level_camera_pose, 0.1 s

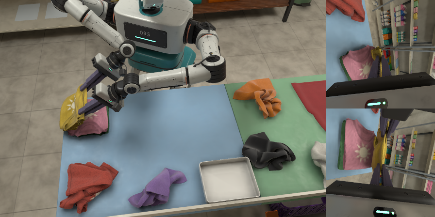R -344 977 838, -75 57 -33, -58 -81 -8, 7. L -330 978 716, -81 59 -7, -58 -81 -7, 8. Base. Camera 1115, -1 80 60, 100 1 0
R414744460425557467442419492007 L418745429419559493442419493008 B500500500

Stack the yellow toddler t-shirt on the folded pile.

R417747460423555468444418493004 L421747429418556493444417493006
